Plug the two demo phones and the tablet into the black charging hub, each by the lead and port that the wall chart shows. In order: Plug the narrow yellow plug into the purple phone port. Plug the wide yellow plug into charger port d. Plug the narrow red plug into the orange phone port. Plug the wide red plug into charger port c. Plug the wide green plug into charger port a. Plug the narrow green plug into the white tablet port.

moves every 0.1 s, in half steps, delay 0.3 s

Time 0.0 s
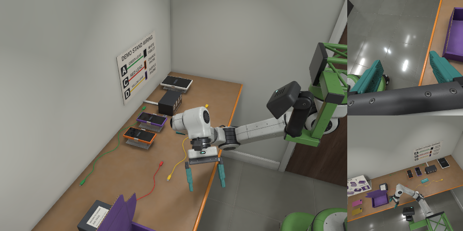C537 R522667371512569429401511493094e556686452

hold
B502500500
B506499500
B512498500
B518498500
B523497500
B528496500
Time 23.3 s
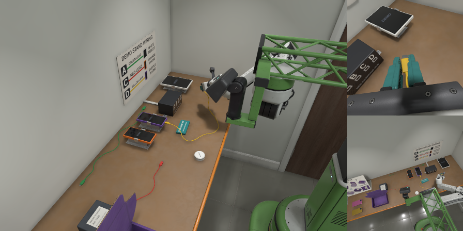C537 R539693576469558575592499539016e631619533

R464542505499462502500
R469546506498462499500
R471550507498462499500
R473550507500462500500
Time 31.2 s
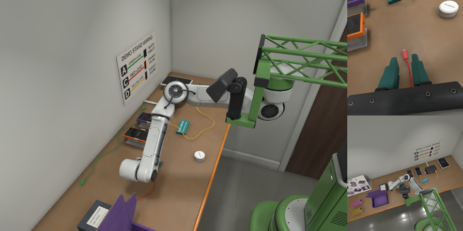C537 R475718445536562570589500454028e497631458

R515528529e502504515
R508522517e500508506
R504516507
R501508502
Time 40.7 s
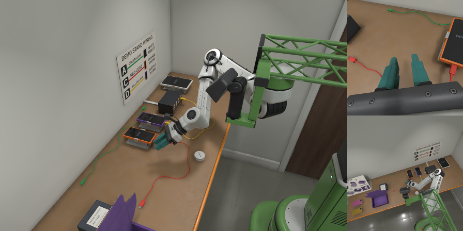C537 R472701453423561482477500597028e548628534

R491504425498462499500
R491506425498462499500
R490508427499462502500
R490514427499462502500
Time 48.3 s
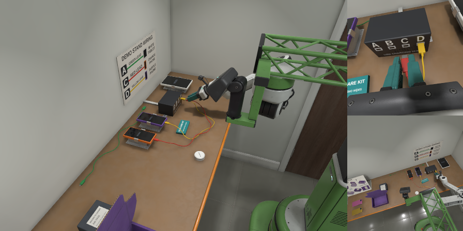C537 R516710568423558526532500595016e634638534

R492500500
hold
hold
R500498500
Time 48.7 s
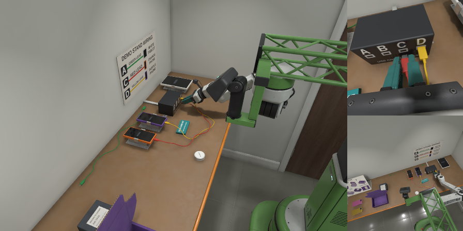C537 R510715571425559530537500593016e627643537

hold
hold
R500498500
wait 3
R494500500
R487500503
R486500505
R488500505
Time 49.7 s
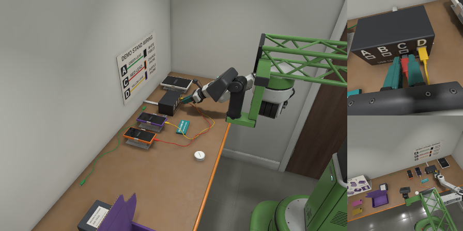C537 R509715571425559530537500593016e627643537

R488500505
R484498504
R482498506
R480498507
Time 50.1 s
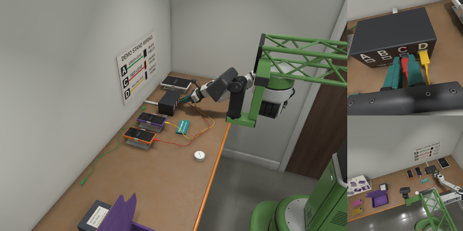C537 R507715572425559530537500593016e624643538

R481498508
hold
R493498502
R500498500
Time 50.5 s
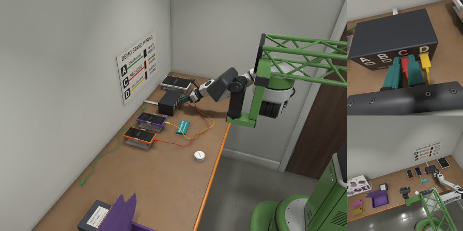C537 R505715572425559529537500593016e622642539

R502498501
R502498499
hold
hold
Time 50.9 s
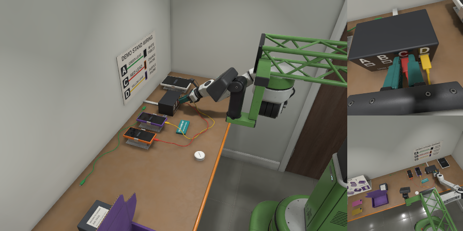C537 R505715572425559530537500593016e622642539

R502498499500500500518
hold
hold
hold
hold
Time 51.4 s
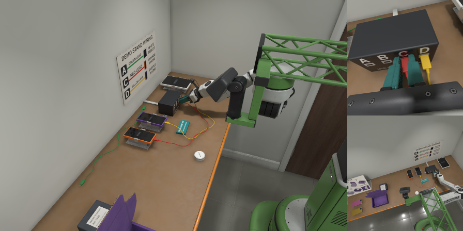C537 R505715572425559530537500593016e622643539

hold
hold
hold
R505490497
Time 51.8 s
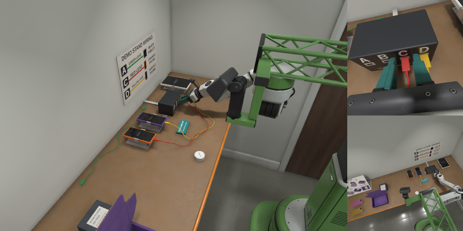C537 R505715572425559530537500593034e623643538

R514474493500504500500
R507454487499512498500e504448501
R487440478497526495500e468418510
R456444472495534495500e428412520
R431460471496538493500e390430525
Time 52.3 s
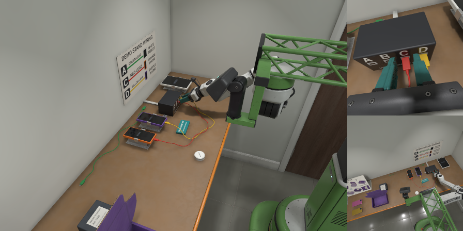C537 R507712572426559532539500592034e624640538

R413478475496540493500e361454523
R409490478496540493500
R408496480495540495500
R406498479495540495500
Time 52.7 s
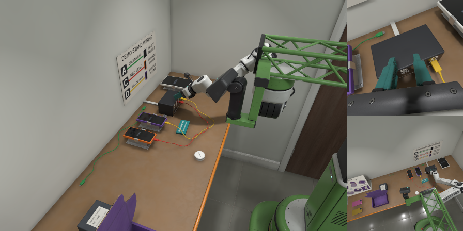C537 R497702566438563546560501580034e611625541

R406500481495540495500
R406500481495540495500
R408506482493540496500
R407512484492540498500
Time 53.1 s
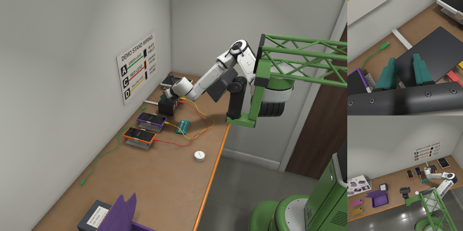C537 R477701562455567559580500560034e581621543

R409524491493540496500
R414536496492538498500
R433550505494536498500
R459560516494534498500e418562443
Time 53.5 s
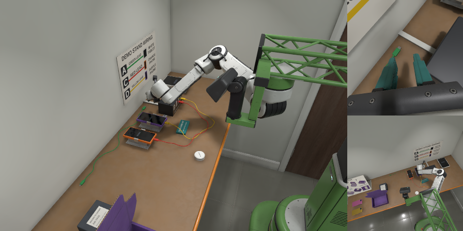C537 R458703559476571566594500534034e553625536

R480558520496528501500
R493542517498520501500
R501526513498512499500
R500510506
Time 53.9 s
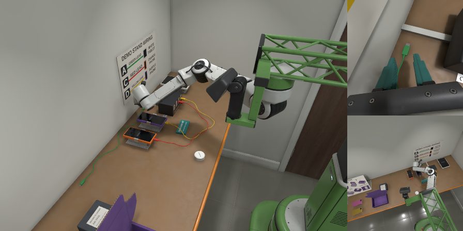C537 R446713560494575566600500509034e531637524

hold
hold
R499506512
R500512525499498502500
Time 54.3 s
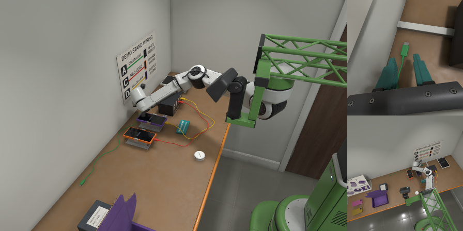C537 R445718562499576565600500502034e526643520

R499520535
R499526541502498501500
R497528536
R499526527
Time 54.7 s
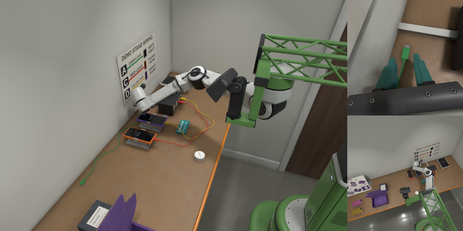C537 R445720566498576565600500503034e526645520

R500520515
R500514506500498500500
R499506502
hold
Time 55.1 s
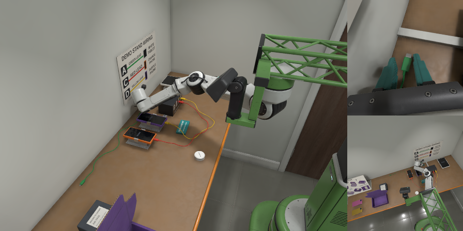C537 R445726573498575566600500503034e525651517

hold
R500498500
hold
R500498500499500502466
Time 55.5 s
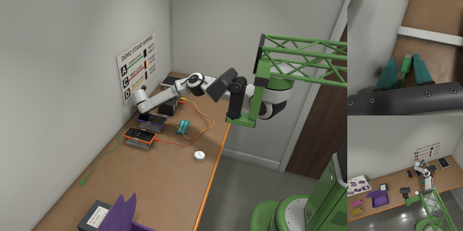C537 R445727573497575566600500504034e525653517

hold
R502500501500500500500
hold
hold
R500498500
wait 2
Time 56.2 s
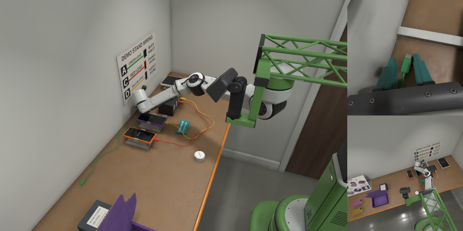C537 R445727573497575566600501504034e525652517

hold
hold
hold
hold
hold
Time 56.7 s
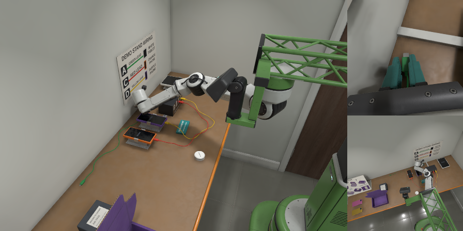C537 R445727573497575566600501504017e525652517

hold
R500484492
R500462484500498500500e508464517
R500432475500490500500e525434531
R500412467500482500500e533422540
R500398461500476500500
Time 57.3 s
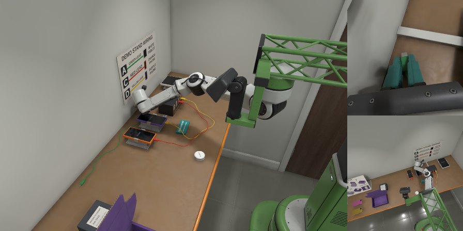C537 R445726573497575566600501504016e525652517

R501396457498472499500
R503394457498472499500e543416526
R505394458501472498500e543414518
R516398455501472498500e552414516
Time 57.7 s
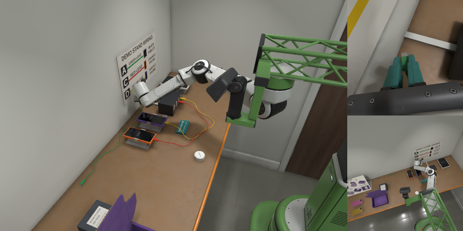C537 R445709566489575565599501516016e532636525

R532404457500472500500e565420519
R560426462498474499500e586434527
R581450468498474499500e608468539
R596484480500472500500e621492542
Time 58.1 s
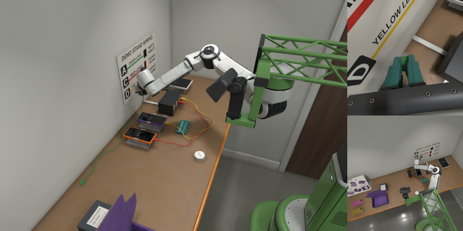C537 R446688557476575562593500536016e542619530

R604510490500472500500
R605524493500472500500
R605532495500472500500
R605538495500472500500
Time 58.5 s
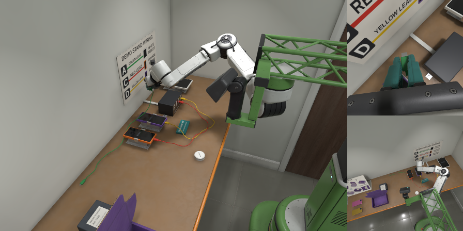C537 R462677550465575556585500553016e563610537

R603542494498472499500
R600544495498472499500
R598548497501474498500
R592558497500474500500
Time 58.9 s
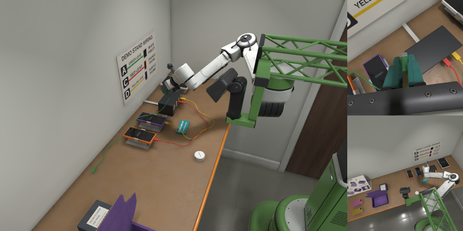C537 R484683549454575548572500569016e590612541

R579570500500472500500
R544584505500472500500
R506592510500474500500
R476580514500478500500
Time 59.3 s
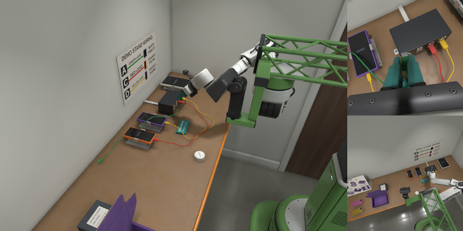C537 R505694548446575538558500582016e615619539

R463558515500482500500
R463530513500490500500
R472512511
R484500506500500500500
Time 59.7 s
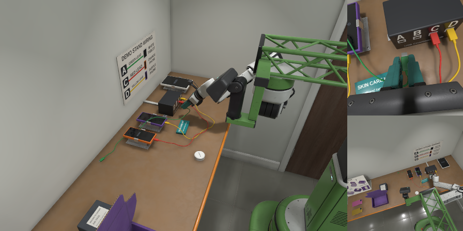C537 R508711550440575527541500591016e621632539

hold
R500498500
hold
hold
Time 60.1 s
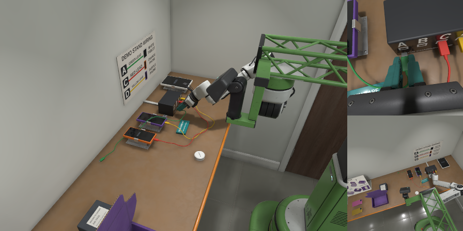C537 R502716552439575524537500593016e615635541

R495500503
R490500506
R490500506
R491498504
R488498505
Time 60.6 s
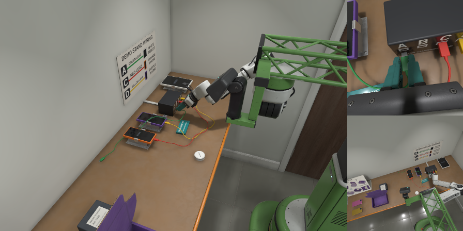C537 R501716552439575524537500593016e614635541

R484498506
R481498508
R481498509
R481498508
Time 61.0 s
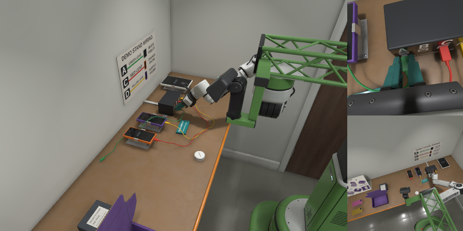C537 R499716553439576523537501593016e612634542

R488498505
R493498504
R499498502
R502498501
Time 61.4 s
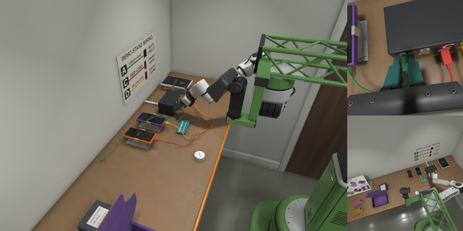C537 R498716554440576524537500593016e609633543

R502498499
hold
hold
R502498499500500500512
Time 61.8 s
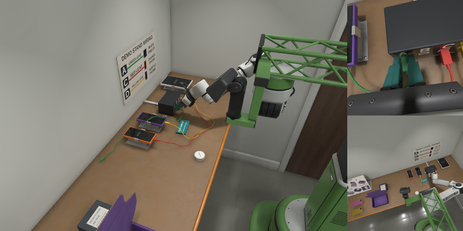C537 R498716554439576524537500593016e610634542

hold
hold
hold
R502498501
hold
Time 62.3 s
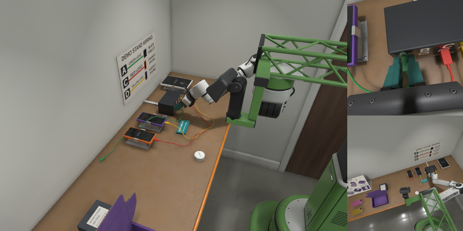C537 R498716554439575524537500593016e610634542

R507490498500498500500
R515472491500496500500
R510452476500490500500
R489438447500482500500
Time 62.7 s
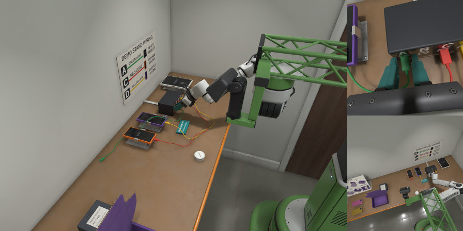C537 R498715554439575524537500593028e611634542

R461442428499476502500
R437460419501472502500
R420480419499470502500
R412490419499472502500e414498511
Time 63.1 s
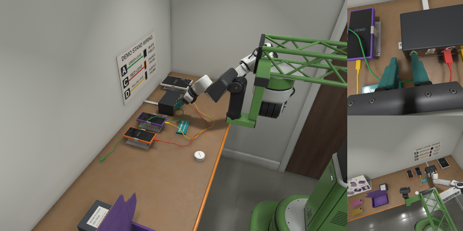C537 R498705546437575518528500596028e612624541

R411496421499472502500e411504508
R411498423499472502500e404504502
R410498425501472502500e402498497
R411498423499472502500e399496490
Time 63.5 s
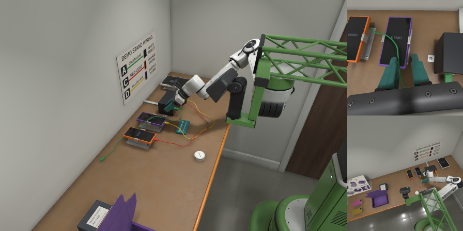C537 R481701529433574505508500600028e597619543

R413498423499472502500
R413498423499472502500
R413500423499472502500
R412500425499472502500
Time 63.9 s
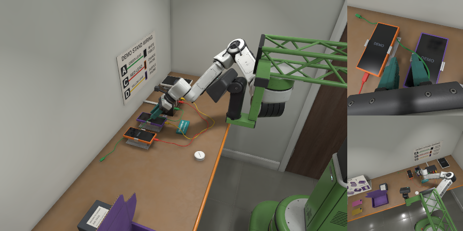C537 R462701513433573491487500599028e577619542

R412498425499472502500
R413498423499472502500
R413502423499472502500
R414510426499472502500
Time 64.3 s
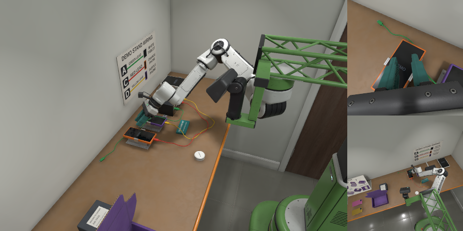C537 R443701496435573477466500594028e554616535

R421516432499474502500
R435522441499478502500
R443526450499482502500
R450538454499482502500e450562462
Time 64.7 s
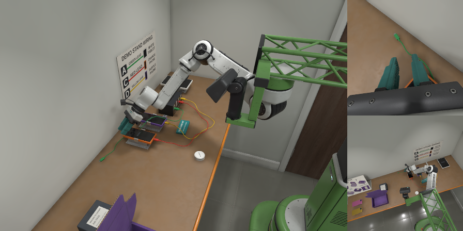C537 R425703480441572463448500585028e531612520

R453554457499480502500e460590473
R468560471500482500500e470592480
R482546481500486500500e480566482
R492524492e492534492
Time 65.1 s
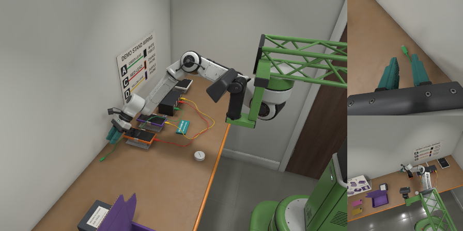C537 R413710469446571455436500576028e517618506

R499510498e498516499
hold
R500500500500500500500
hold
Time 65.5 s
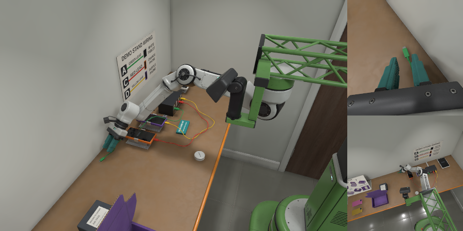C537 R409718466450571450429500571028e512633503

hold
R491504494
R481510485
R474520474e480538472
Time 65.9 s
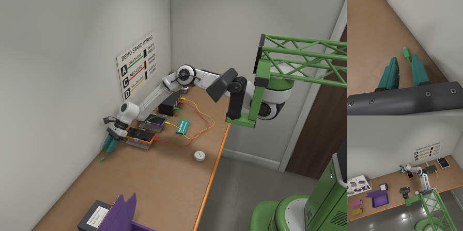C537 R409718465450571450429500571028e512633503

R468524471e482548466
R472528472500498500500e481554464
R480526480
R490522491
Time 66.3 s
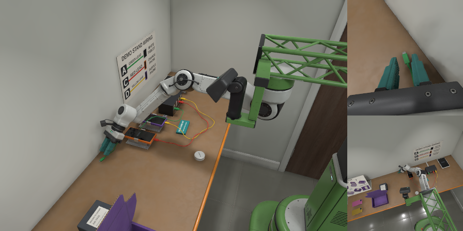C537 R405721462450571450429500571028e509637499

R495514497
hold
R501502498
hold
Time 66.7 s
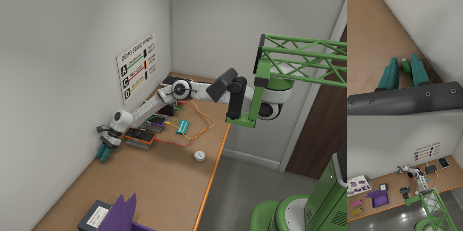C537 R401726458451571450429500570028e506647493

hold
hold
R500498500500500500472
hold
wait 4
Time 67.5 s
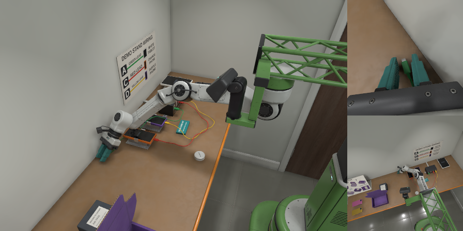C537 R401727458451571450429500570028e506648492

hold
hold
hold
hold
